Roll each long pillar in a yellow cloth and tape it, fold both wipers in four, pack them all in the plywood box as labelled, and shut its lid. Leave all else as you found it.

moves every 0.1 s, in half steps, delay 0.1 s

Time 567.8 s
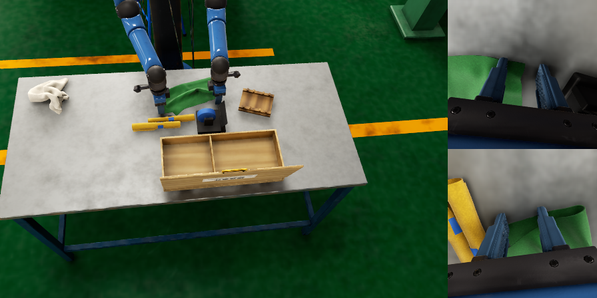C561 R456861500500600500478500598042e423784570 L521861516500600501522501402042e515788594

R504500503500478500500
R503500501500484500500
hold
hold
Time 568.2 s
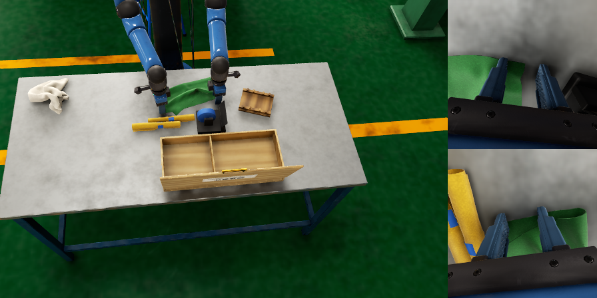C561 R457861500500600500468500595042e423784570 L521861517500600501522501402042e515788594

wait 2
R500502500
R500504500
hold
R500504500
hold
R500504500498500501496
R500506500
R500506500500500500495
hold
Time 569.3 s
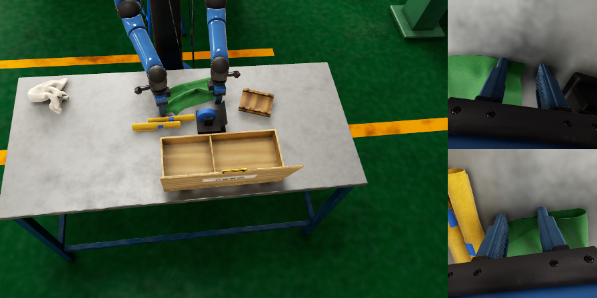C561 R457861500500600500468500595039e423784570 L521861517500600501522501402042e515788594

hold
hold
R500504500498500501497
R500506500
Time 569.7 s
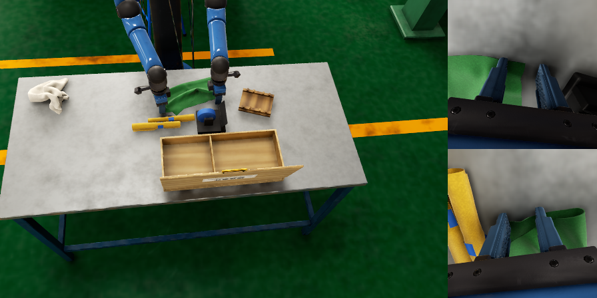C561 R457861500500600500468500595035e423784570 L521861517500600501522501402042e515788594

hold
hold
R500506500500500500497
hold
hold
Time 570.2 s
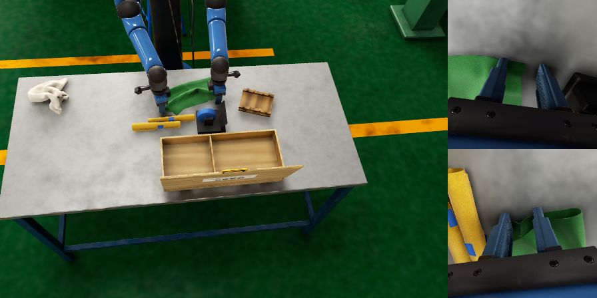C561 R457861500500600500467500595032e423784570 L521861517500600501522501402042e515788594

hold
R500506500498500501496
hold
hold
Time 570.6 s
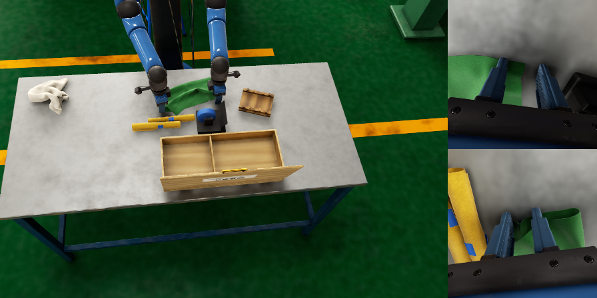C561 R457861500500600500467500595028e423784570 L521861517500600501522501402042e515788594

hold
R498508501500502500497
hold
hold
R500506500
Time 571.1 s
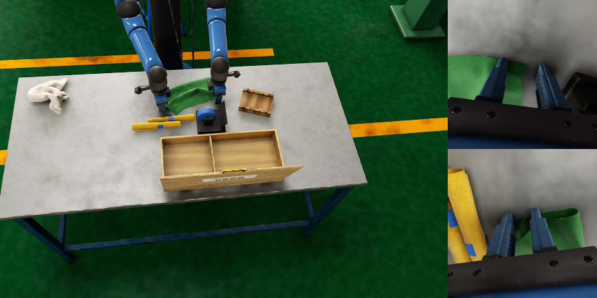C561 R457861500500600500468500595025e423784570 L521861517500600501522501402042e515788594

R500506500500500500496
hold
hold
hold
R498506501498500501497
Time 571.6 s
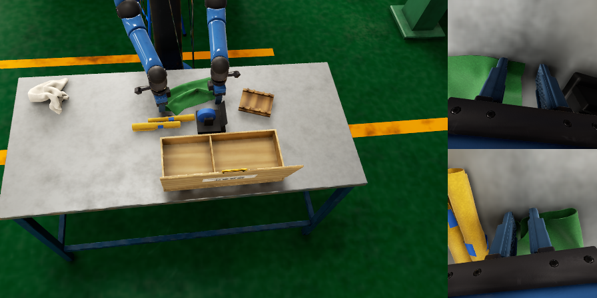C561 R457861500500600501468499595021e423784570 L521861517500600501522501402042e515788594

hold
hold
hold
R500506500500500500496
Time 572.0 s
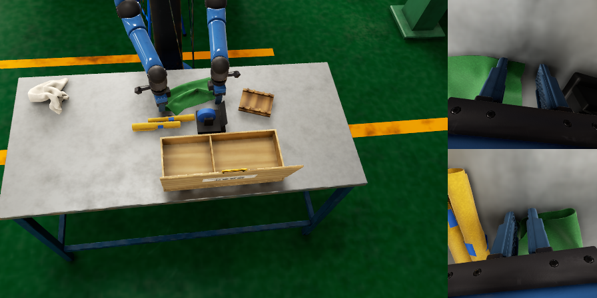C561 R457861500500600500468500595018e423784570 L521861517500600501522501402042e515788594

hold
hold
hold
R497506499498500501496
hold
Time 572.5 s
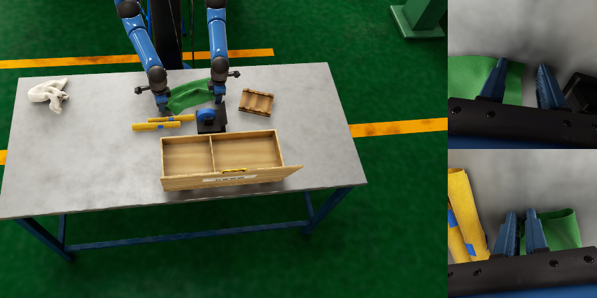C561 R457861500500600500468500595011e423784570 L521861517500600501522501402042e515788594

hold
R500506500
R500506500500500500497
R498506501500500500507
R498504501
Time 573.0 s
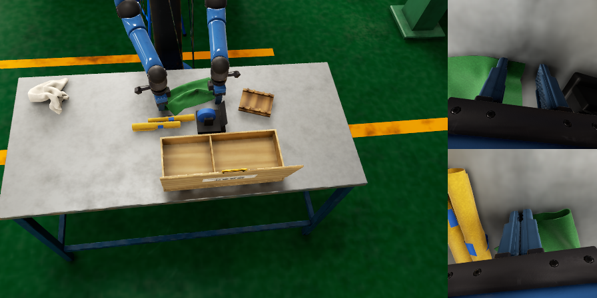C561 R457861500500600500468500595006e423784570 L521861517500600501522501402042e515788594

hold
R498506501501500502497
hold
R498506501500498500497
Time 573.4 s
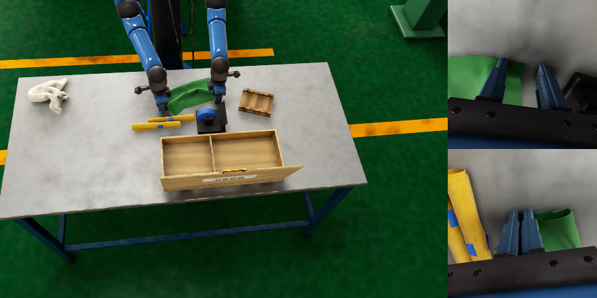C561 R457861500500600500468500595003e423784570 L521861517500600501522501402042e515788594

R498506501500498500505
R498506501500500500495
hold
hold
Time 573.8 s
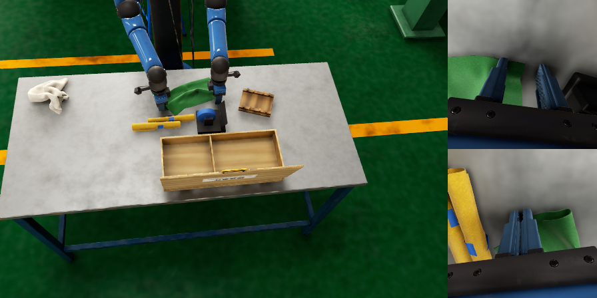C561 R457861500501600500468500595005e423784570 L521861517500600501522501402042e515788594

hold
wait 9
R498506501499500503500 L501502502
R498504501 L501500502
R498502501 L500496500
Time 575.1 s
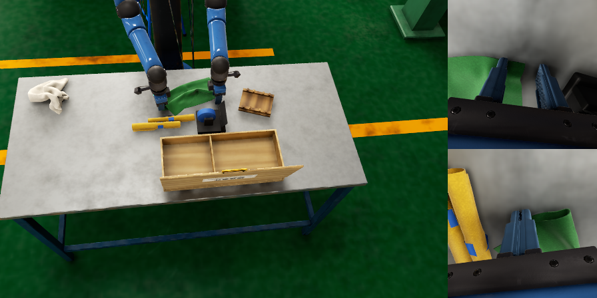C561 R457861500500600500467500595002e423784570 L521861517500600501522501402042e515788595

R499498503 L500492500
R499494503 L500488500497500499500
R498490501 L501486502
R500488500 L499486503
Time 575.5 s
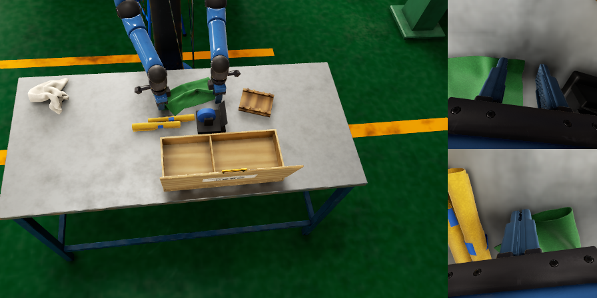C561 R457860500500600500467500595002e423785571 L521859517500600500522500402042e515789596

R500488500 L499486503
R501486502 L501484502499500503497
R501482502498502496500 L501482502497502506500
R501476502495502491500 L499480503494504510500
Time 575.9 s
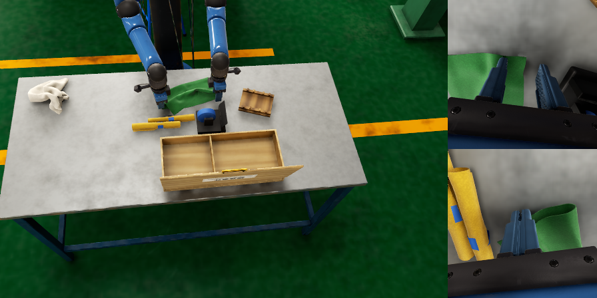C561 R457857501500600500468500595002e422785572 L521856517499600499522499402042e515789598

R499468503493502488500 L499476507491504514500
R499458503492502486500 L499472512489504517497
R498450505492504486500 L500470513489504517500
R499446507492504486500 L502466512489504517500
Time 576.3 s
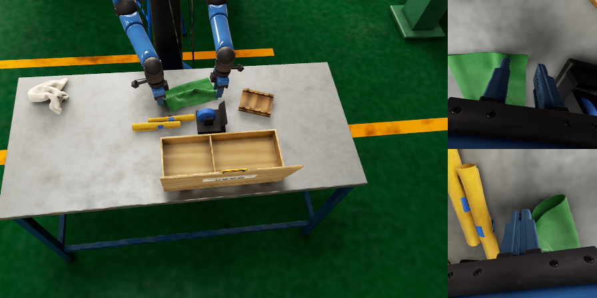C561 R457849501509599494470508595002e418788578 L521850519488599492519494402036e516790604

R499440507492502486500 L501466515489504517500
R497438506492502486500 L501466515489504517496
R497438506492502486500 L499466514489504517500
R498438508492502486500 L499466514490504519500
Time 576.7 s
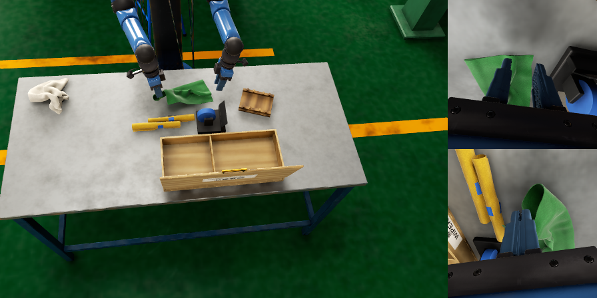C561 R457836503520597488473517595002e415790584 L521842522475595484517488402032e516792610

R499436510491502484500 L497468515488506520500
R499434510488500482500 L494468515487506523500
R499432510487498480500 L492466515487506525500
R497428511487498480500 L494462515487506525497
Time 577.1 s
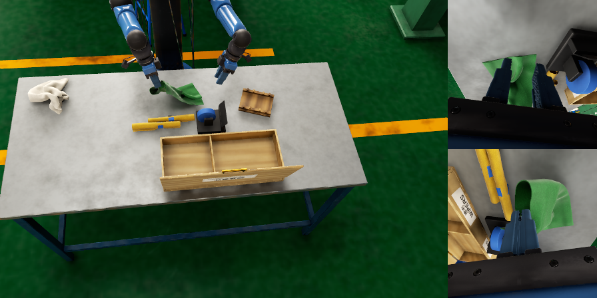C561 R456821505532593480476528593002e412791589 L520835525459588477516482403032e516792614

R496426514487498480500 L493464517487506523500
R498426513487498480500 L492466515487506523500
R498426513488498482500 L491468514487506525500
R495426512488498482500 L493472513487506525500
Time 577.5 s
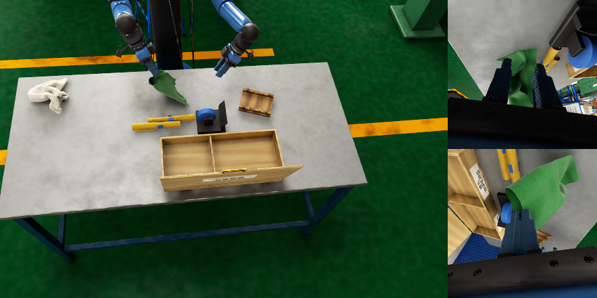C561 R455805507546584472480541589002e410792593 L519827529443576470516474405030e516792617

R497432511488498482500 L492478511487506523497
R497436511488496482500 L490484507489506522500
R497438511489494483500 L489488506492506518500
R499438510490492485500 L489488506493506513500
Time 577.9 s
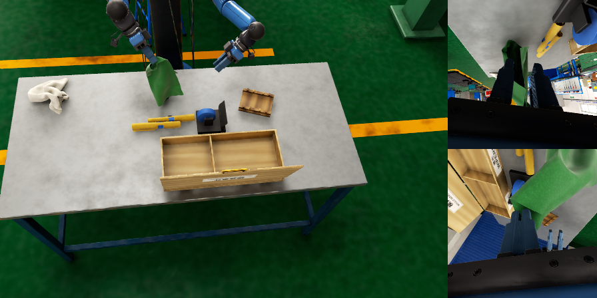C561 R454790510557574466485551585002e408792594 L517823531429562467516469406026e516792618

R498440508489492488500 L489490506492504511500
R496444509491492487500 L487492505493504513500
R497446511491492487500 L485492506495504512500
R499446510491492487500 L484492504495506512500
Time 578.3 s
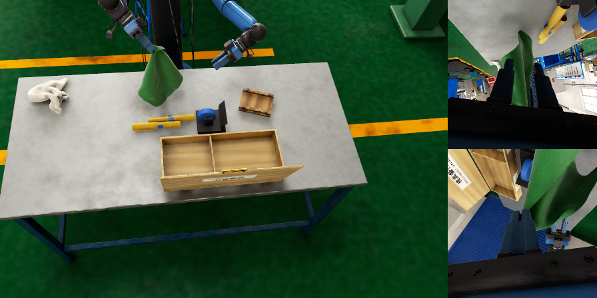C561 R454777512566565464485559580002e408792592 L514821532423554466516465408026e516792619

R498448508491492487500 L482494505495506512500
R497450506492492489500 L482494505495504512500
R498460505493494490500 L484496504496504509500
R500474504493496492500 L488498502497502506500
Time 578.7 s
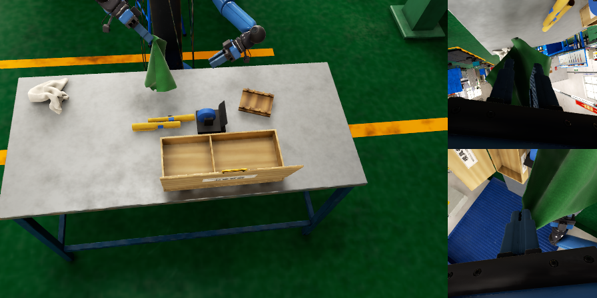C561 R453766514574557464486565575002e407791589 L510819533417546467516463408026e515793619

R499486503
R499494503499498498500
R500498500
hold
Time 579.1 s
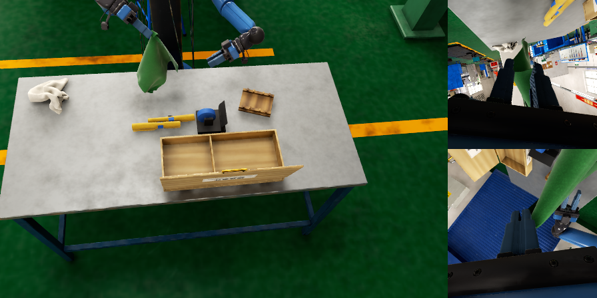C561 R453763514576554464487567573002e407791588 L509819533416544467516462409026e515793620

hold
hold
hold
hold
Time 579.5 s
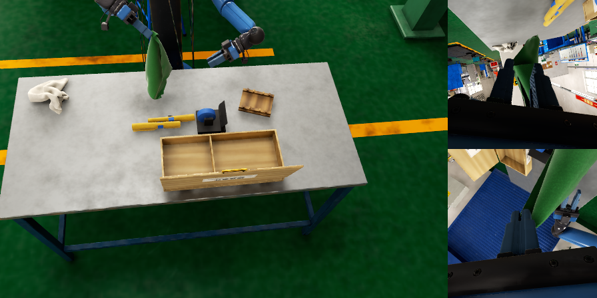C561 R453763514576554464487567573002e407791588 L509819533416544467516462409026e515793620

hold
hold
hold
hold
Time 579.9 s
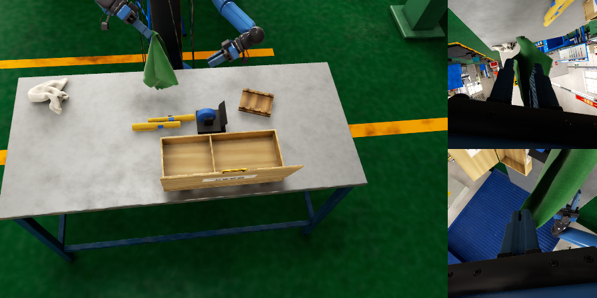C561 R453763514576554464487567573002e407791588 L509819533416544467516462409026e515793620

hold
hold
hold
hold
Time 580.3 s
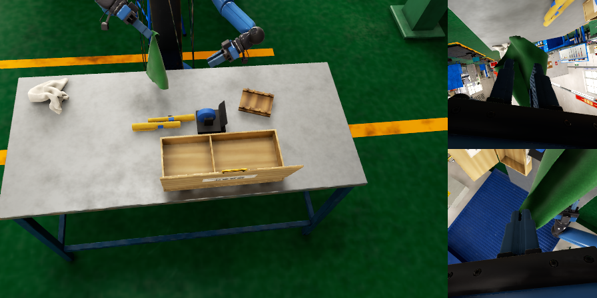C561 R453763514576554464487567573002e407791588 L509819533416544467516462409026e515793620

hold
hold
hold
hold
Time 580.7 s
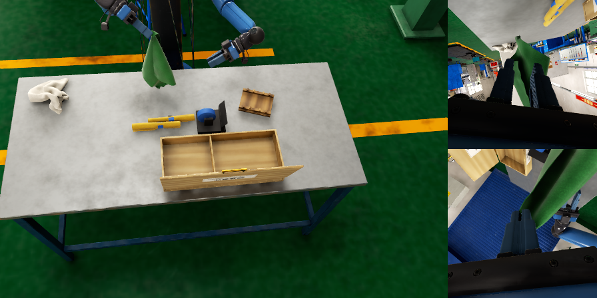C561 R453763514576554464487567573002e407791588 L509819533416544467516462409026e515793620

hold
hold
hold
hold
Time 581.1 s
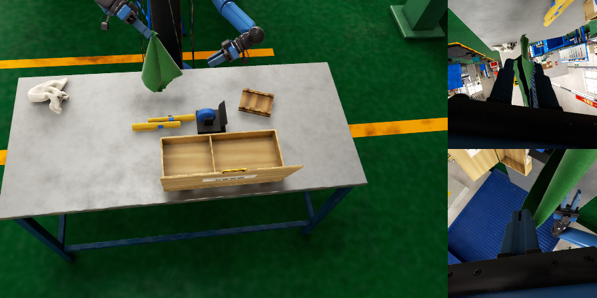C561 R453763514576554464487567573002e407791588 L509819533416544467516462409026e515793620

hold
hold
hold
hold
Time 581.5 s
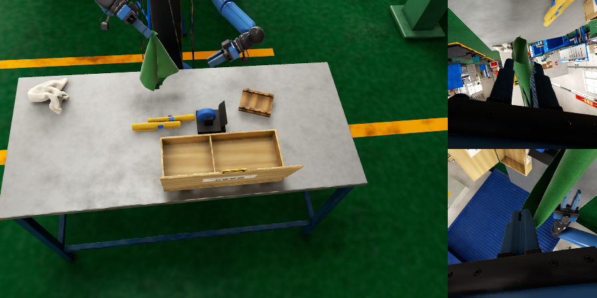C561 R453763514576554464487567573002e407791588 L509819533416544467516462409026e515793620

hold
hold
hold
hold
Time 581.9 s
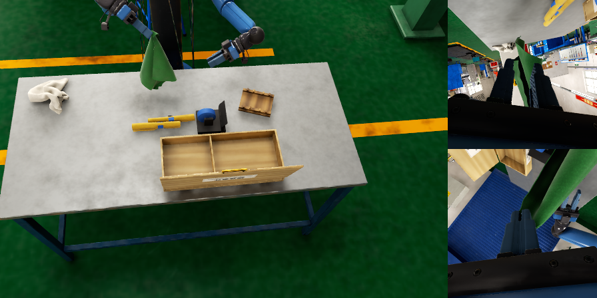C561 R453763514576554464487567573002e407791588 L509819533416544467516462409026e515793620

hold
hold
hold
hold
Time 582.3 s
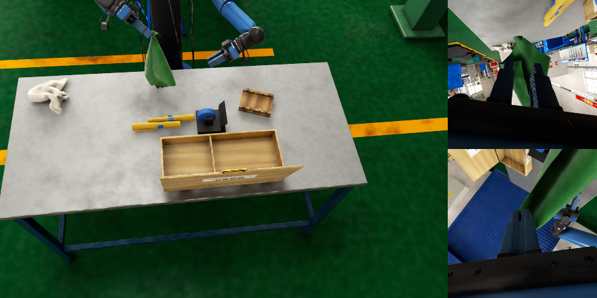C561 R453763514576554464487567573002e407791588 L509819533416544467516462409026e515793620

hold
hold
hold
hold
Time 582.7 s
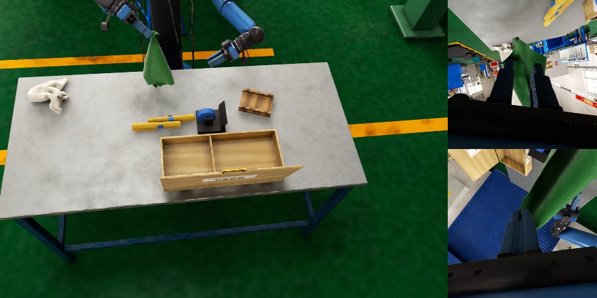C561 R453763514576554464487567573002e407791588 L509819533416544467516462409026e515793620

hold
hold
hold
hold
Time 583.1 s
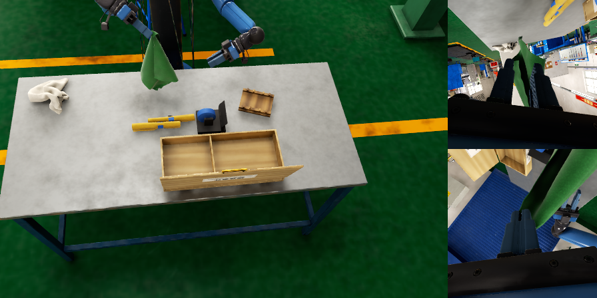C561 R453763514576554464487567573002e407791588 L509819533416544467516462409026e515793620

hold
hold
hold
hold
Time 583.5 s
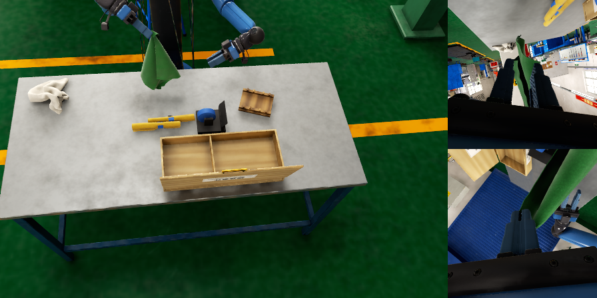C561 R453763514576554464487567573002e407791588 L509819533416544467516462409026e515793620

hold
hold
hold
hold
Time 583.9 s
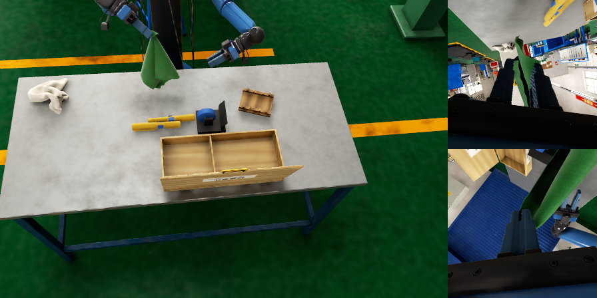C561 R453763514576554464487567573002e407791588 L509819533416544467516462409026e515793620

hold
hold
hold
L491498496
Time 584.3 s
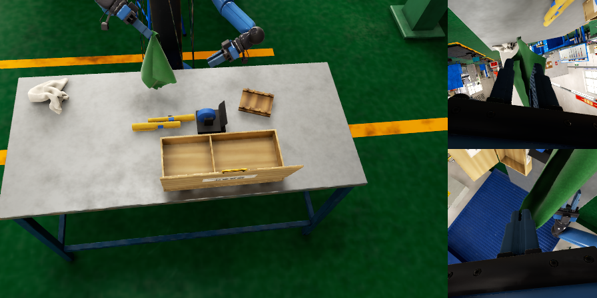C561 R453763514576554464487567573002e407791588 L509819533416544467516462409026e515793620

L481498490501502502500
L470498487
L464498483501500502500
L458498482
